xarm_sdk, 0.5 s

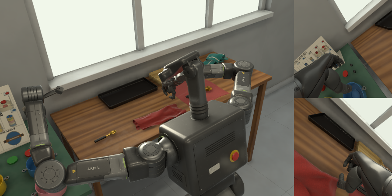R 544 -216 64, -1 0 -100, 100 -3 -1, 12, tips 18 28 107, 18 66 108, 7 44 74, -10 41 66, -22 39 59. L 546 463 222, 1 0 -100, -100 0 -1, 72, tips 15 -3 125, 21 -90 126, 4 -91 125, -13 -91 122, -28 -93 108. Base. Camera -510 584 937, 71 -44 -55, -56 -83 -6
right.set_servo_cartesian([544.2, -216.4, 63.6, -179.6, 0.0, 88.0])
right.set_gripper_position(108)
right.move_thumb(17.6, 27.6, 106.5)
right.move_index(17.8, 66.1, 107.8)
right.move_middle(6.6, 43.6, 73.6)
right.move_ring(-9.7, 40.7, 65.8)
right.move_little(-21.6, 39.1, 59.4)
left.set_servo_cartesian([545.8, 462.8, 222.2, -179.6, 0.0, -90.0])
left.set_gripper_position(638)
left.move_thumb(14.8, -3.5, 124.8)
left.move_index(21.3, -90.5, 125.8)
left.move_middle(3.7, -90.5, 125.3)
left.move_ring(-12.9, -91.1, 121.8)
left.move_little(-27.9, -92.8, 108.0)
base.move(0.0, 0.0, 0.0)

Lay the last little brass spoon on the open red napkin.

right.set_servo_cartesian([543.7, -113.3, 66.6, -179.8, 0.1, 88.7])
right.move_index(17.8, 66.2, 107.8)
right.move_middle(6.6, 43.6, 73.7)
right.move_ring(-9.7, 40.8, 65.9)
right.move_little(-21.4, 39.1, 59.5)
left.set_servo_cartesian([545.5, 463.2, 222.2, -179.6, -0.1, -90.0])
left.move_index(21.3, -90.7, 125.8)
left.move_middle(3.7, -90.7, 125.3)
left.move_ring(-12.9, -91.3, 121.8)
left.move_little(-27.9, -92.9, 108.0)
base.move(0.2, 0.1, 0.0)
